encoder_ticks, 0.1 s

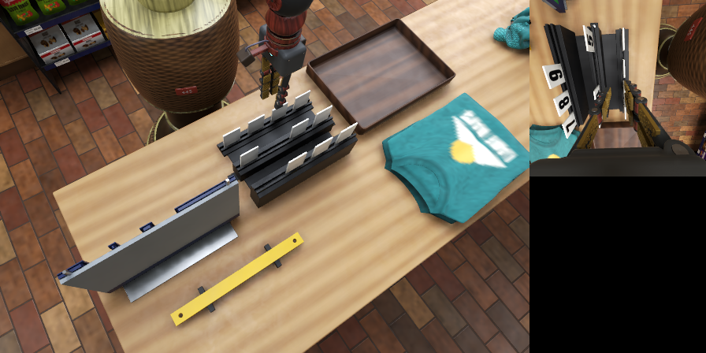R joints -32 -2 32 117 -1 32 -78, 374 209 972, 1 -1 -100, -94 -35 0, 28. Torso joints 253. Camera 830 49 1627, -37 13 -92, 21 98 6
1688,2028,2417,3382,2035,2411,1162,28,253

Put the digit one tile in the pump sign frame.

1636,2068,2448,3385,2049,2335,1202,28,254
